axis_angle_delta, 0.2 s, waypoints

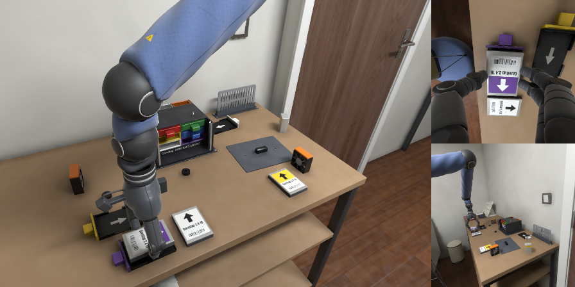R 612 173 847, 2 1 -100, 100 -2 2, 63, tips 0 -42 176, 15 43 178, -15 43 178. Base. Camera 187 274 1388, 70 -44 -56, -51 -86 4

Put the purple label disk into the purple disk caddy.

position: 0.0 -0.1 -1.6; rotation: -0.30 -0.95 -0.08 0.1; gripper: 4.8; thumb: 0.0 3.7 -1.3; index: 0.0 -3.0 -0.8; middle: 0.0 -3.0 -0.8
base: 0.0 0.0 0.0
